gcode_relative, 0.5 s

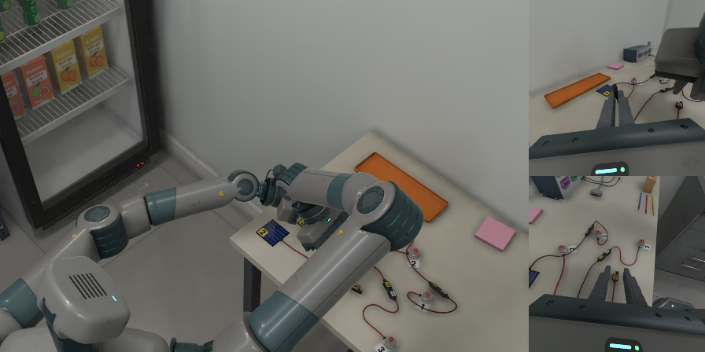R 395 -534 59, -41 -56 -72, -80 59 0, 30. L 569 -519 68, -5 -96 -28, -99 2 10, 8. Camera -532 -294 1451, 66 -2 -75, 1 -100 3

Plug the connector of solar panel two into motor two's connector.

T1 G91 G1 X-7.1 Y-6.2 Z-35.6 A0.1 B-0.4 C0.6 S29.9
T2 G91 G1 X0.0 Y0.1 Z0.0 A0.0 B0.0 C0.0 S0.0
